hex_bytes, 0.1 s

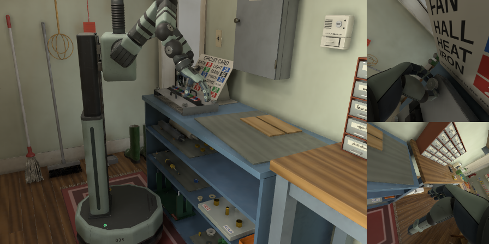R 55 318 1191, 0 100 0, 87 0 -49, 81, tips 13 -10 103, 18 89 104, 3 90 105, -11 90 102. L 0 497 2175, 0 100 -1, 48 0 -88, 28, tips 13 -19 104, 20 -60 105, 5 -60 105, -8 -34 55. Base. Camera 566, 0 33 94, 100 -1 0

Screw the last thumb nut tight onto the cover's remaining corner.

8048028018008008000008008008008008008008008008008008008008097FB7FF800800800BEE7FF7ED80780081A80080081A800800800800800800800
